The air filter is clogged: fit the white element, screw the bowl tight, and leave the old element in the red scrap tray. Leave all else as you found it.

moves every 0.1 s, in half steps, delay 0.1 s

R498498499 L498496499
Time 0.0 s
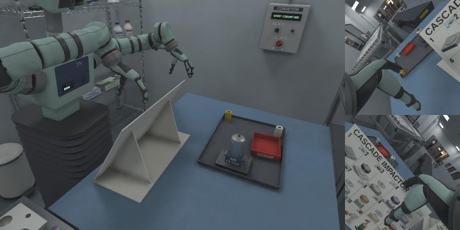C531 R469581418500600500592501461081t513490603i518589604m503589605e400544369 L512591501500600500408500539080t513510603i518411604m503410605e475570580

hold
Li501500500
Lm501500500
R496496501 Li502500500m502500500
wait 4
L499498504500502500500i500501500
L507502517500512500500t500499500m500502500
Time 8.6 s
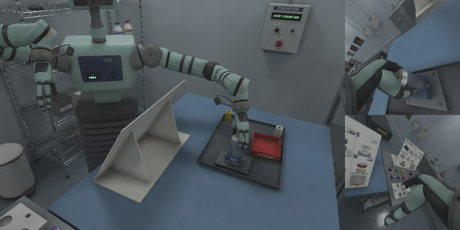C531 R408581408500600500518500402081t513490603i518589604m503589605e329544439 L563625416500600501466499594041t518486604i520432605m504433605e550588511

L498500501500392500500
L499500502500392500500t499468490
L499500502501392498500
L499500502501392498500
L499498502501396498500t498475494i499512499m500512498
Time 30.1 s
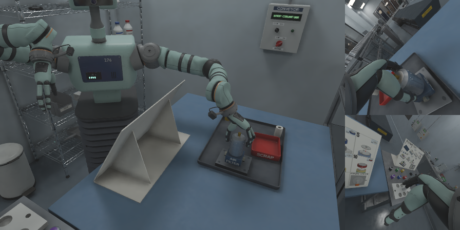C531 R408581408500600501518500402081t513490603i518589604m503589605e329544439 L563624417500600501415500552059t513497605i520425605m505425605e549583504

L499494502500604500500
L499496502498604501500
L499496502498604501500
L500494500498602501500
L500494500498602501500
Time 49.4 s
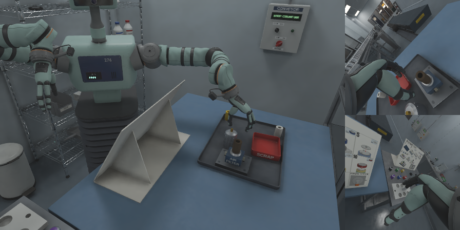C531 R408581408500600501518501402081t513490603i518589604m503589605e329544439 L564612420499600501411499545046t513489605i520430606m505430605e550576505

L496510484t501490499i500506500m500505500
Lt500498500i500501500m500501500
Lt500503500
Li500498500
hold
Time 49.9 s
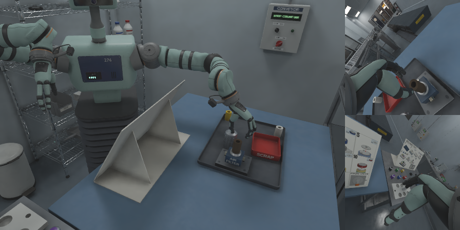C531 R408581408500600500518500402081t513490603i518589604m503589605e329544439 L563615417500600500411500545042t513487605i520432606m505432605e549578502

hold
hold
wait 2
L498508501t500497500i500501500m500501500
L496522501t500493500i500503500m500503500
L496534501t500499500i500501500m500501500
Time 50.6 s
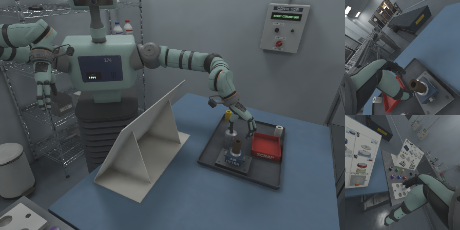C531 R408581408500600500518500402081t513490603i518589604m503589605e329544439 L563617416500600500411500545043t513488605i520432606m505432605e549579502

L498540501t500495500i500503500m500503500
L498536501t500499500
L499524502t500493500i500508500m500507500
L499510502500498500500t500496500i500511500m500511500
Lt500496500i500506500m500505500
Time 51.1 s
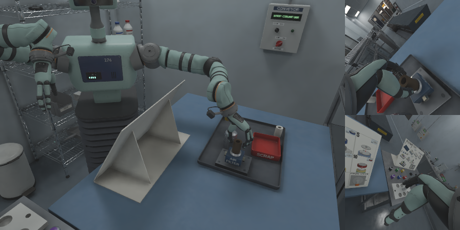C531 R408581408500600501518501402081t513490603i518589604m503589605e329544439 L563626416500600500411500545030t513482605i520439606m505438605e549583502

Lt500496500i500505500m500505500
L497496503500502500500t500496499i500502499m500500499
Lt501491498i499505499m500503499
Lt501486496i499507498m500505498
L498496501m500506498
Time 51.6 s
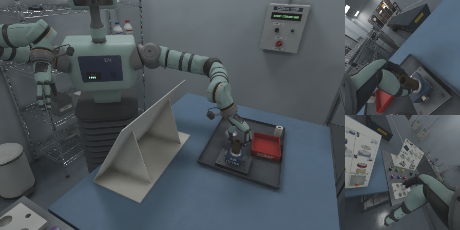C531 R408581408500600500518501402081t513490603i518589604m503589605e329544439 L563626416500600500411500545024t513479605i520443606m505442605e549583503

Lt501486497i499509498m500507498
L498492501t501487497
L498476501t501489497i499508498m500506498
L499456502t501491498i499507498m500504499
L503444505
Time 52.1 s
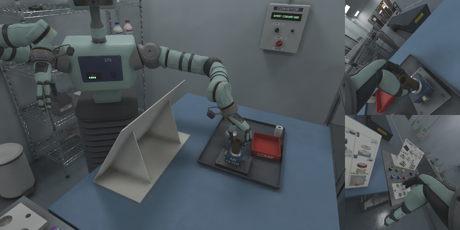C531 R408581408500600501518501402081t513490603i518589604m503589605e329544439 L563623416500600500411500545023t513479604i520443606m505443605e549581502

L511444512t501490498
L536460525i499506499
L565478542
L580494553
L589508558
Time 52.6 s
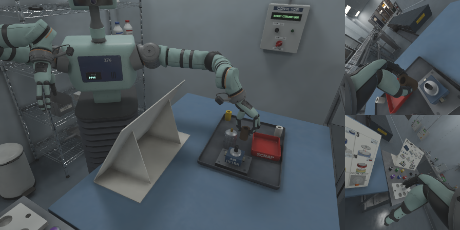C531 R407581408500600501518501402081t513490603i518589604m503589605e329544439 L572614421500600500411500545023t513480604i520443606m505443605e550576508

L588518555t501488497i499507498m500505498
L584528554t502486497i499508498
L577540550t502485496m500506498
L568550545
L545548530
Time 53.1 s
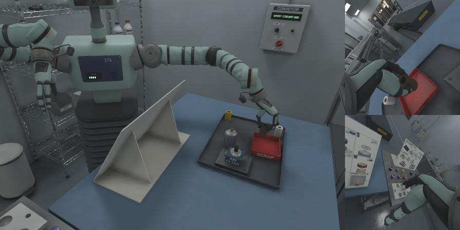C531 R408581408500600500518500402081t513490603i518589604m503589605e328544439 L598623437499600500411499545023t513479604i520443606m506444605e552575519

L522540517
L506522508t501488497m499505499
Lt501490498i499506498m499504499
hold
hold
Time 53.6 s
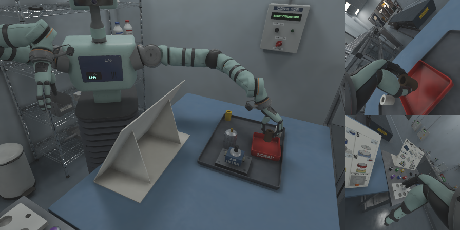C531 R408581408500600501518501402081t513490603i518589604m503589605e328544439 L603630440500600500411500545023t513479604i520443606m505444605e552577519

L498510501
L498524499
L498532501
L496536501
L498530501
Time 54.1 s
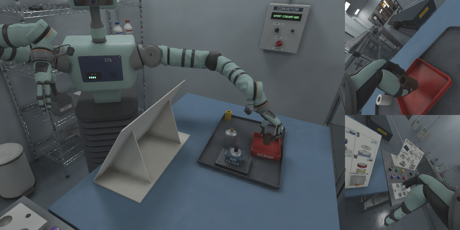C531 R408581408500600501518501402081t513490603i518589604m503589605e329544439 L603637440499600500411499545023t513479605i520443605m505444605e552581518

L498518501t501492498i499505499m500503499
Lt500497500i500502500m500501500
L497498503501498498500t500501500i500499500m500499500
Lt500501500i500499500m500498500
L498498501500502500500t500502500i500498500m500498500
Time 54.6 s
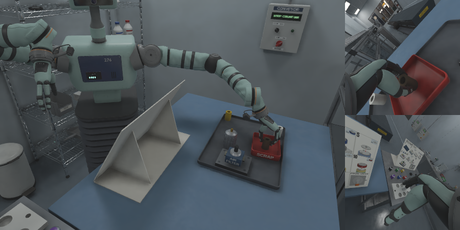C531 R408581408500600500518500402081t513490603i518589604m503589605e328544439 L603641440500600500411500545025t513481605i520442606m505443605e552582518

Lt500502500i500497500m500497500
Lt500505500i500494500m500494500
Lt500508500i500491500m500491500
hold
Lt500504500
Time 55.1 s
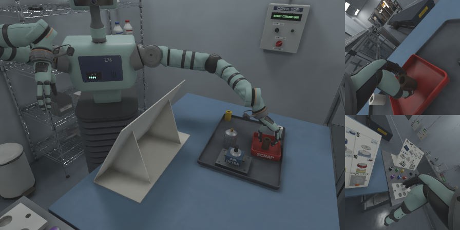C531 R408581408500600500518501402081t513490603i518589604m503589605e328544439 L603641440500600500411500546037t513486605i520436606m505436605e552583518

hold
L498486501
L498468501
L501454504
L503444509
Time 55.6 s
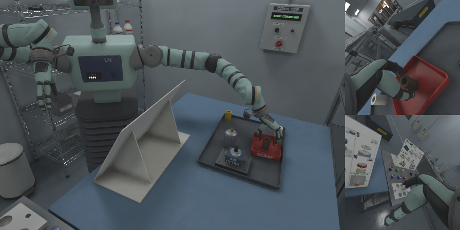C531 R408581408500600501518501402081t513490603i518589604m503589605e328544439 L603637440500600500411500546045t513490605i520432606m505432605e552580519

L516444524
L536456546
L552468564
L562478571
L564492573500498500500
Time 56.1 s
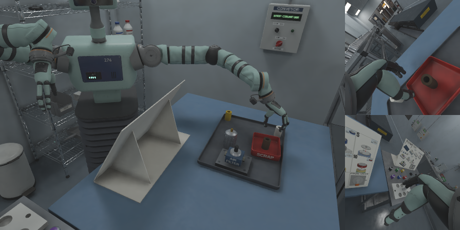C531 R408581408500600501518501402081t513490603i518589604m503589605e329544439 L613626451500600500411500546045t513490605i520432606m505432605e552572525

L560504572
L547514558
L530520538
L515518521
hold
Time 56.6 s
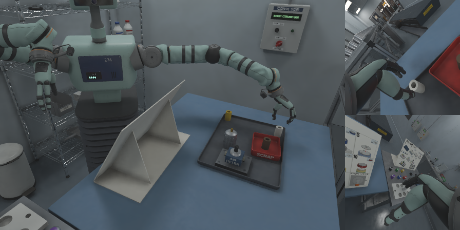C531 R408581408500600500518500402081t513490603i518589604m503589605e328544439 L626629465499600500411500545045t513490605i520432606m505432605e552574527

L497498503
hold
hold
L495506496t500497500i500501500m500501500
L492518491t500492499i499503499m500503499
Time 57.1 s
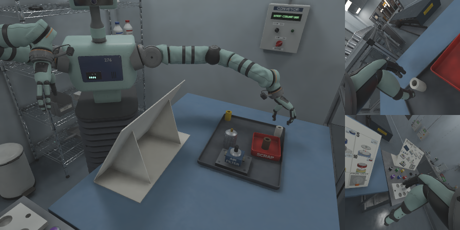C531 R408581408500600500518500402081t513490603i518589604m503589605e328544439 L626631466500600500411500545044t513489605i520432606m505432605e552575527

L493530494t500499500i500501500m501500500
L496538499t500495500i500502500m500503500
L498536501t500499500i500502500m500502500
L497526503t500493500i500508500m500508500
L497510503t500496500i500512500m500511500
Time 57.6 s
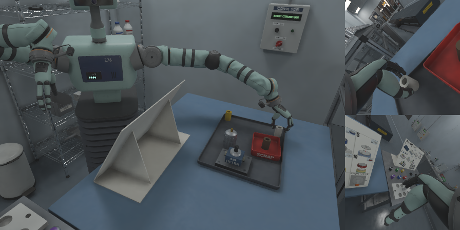C531 R408581408500600501518501402081t513490603i518589604m503589605e328544439 L626641464500600500411500545036t513484605i520435605m505435605e552580525

Lt500496500i500505500m500505500
Lt500496500i500505500m500505500
Lt500495499i500502499m500501499
L498496501t501491498i499505499m500503499
Lt501486496i499506498m500505498
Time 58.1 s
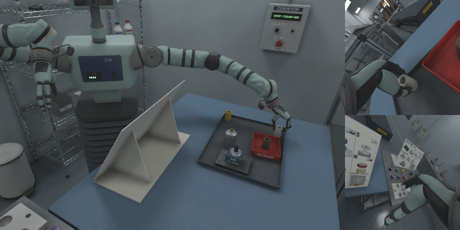C531 R408581408500600500518501402081t513490603i518589604m503589605e328544439 L626642465500600500411500545024t513480605i520442605m505443605e552582525

hold
Lt501487497i499508498m500507498
L495492503i499509498
L496476501e501484498
L494458498
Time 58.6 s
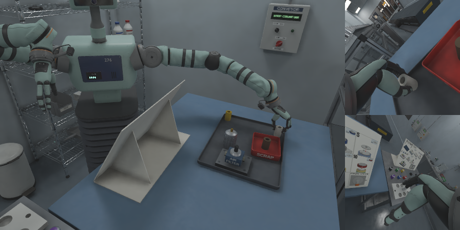C531 R408581408500600500518501402081t513490603i518589604m503589605e328544439 L626640464500600500411500545023t513479604i520443605m505444605e552580525

L477440487
L457428470
L437432458
L426444449
L422454441
